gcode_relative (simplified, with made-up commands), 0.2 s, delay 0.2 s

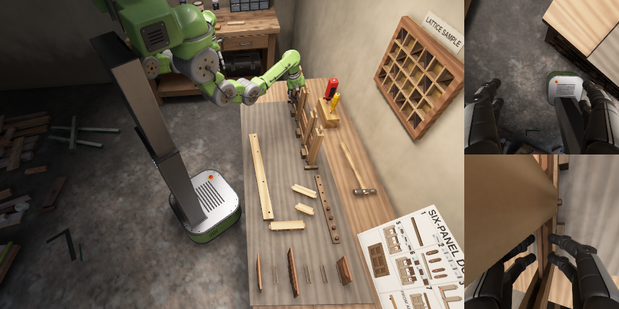R 665 -171 138, 25 -17 -95, -78 55 -30, 20, tips 19 -18 147, 18 18 147, -18 18 146, -18 -18 147. L 426 315 230, 0 0 -100, 0 -100 0, 126, tips 18 74 147, 18 -74 147, -18 -74 147, -18 74 147. Base. Camera -202 -848 989, 31 54 -78, 81 -58 -8

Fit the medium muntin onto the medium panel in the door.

T1 G91 G1 X-6.9 Y5.0 Z15.5 A0.0 B0.0 C0.0 S19.7
